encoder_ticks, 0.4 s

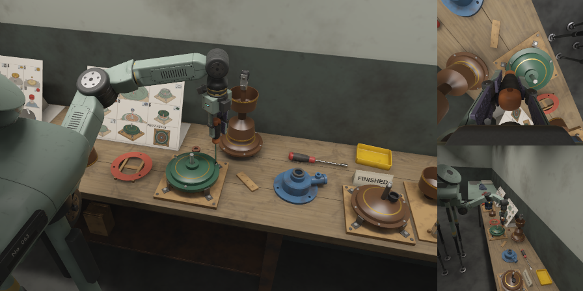R joints -8 114 84 82 67 99 -134, 664 -327 226, 0 0 -100, -84 54 0, 30. Torso joints 595. Base. Camera -224 -529 934, 74 16 -65, 22 -98 1
1958,3347,3004,2983,2806,3172,519,30,595,0,0,2048

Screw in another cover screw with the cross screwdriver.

1959,3316,2974,2990,2838,3195,847,21,595,0,0,2048
